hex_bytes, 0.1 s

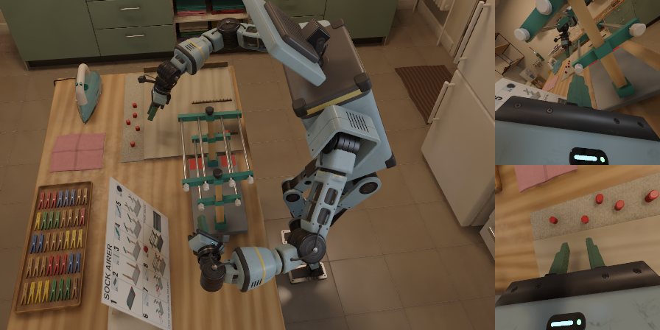R -373 1294 1384, -43 88 -21, -17 15 97, 32. L -125 1226 827, -22 7 97, 64 76 9, 0. Base. Camera 1384, 1 76 65, 100 -2 0

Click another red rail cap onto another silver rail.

85F84083977481E7D8B55800800800800800800FFF800800800
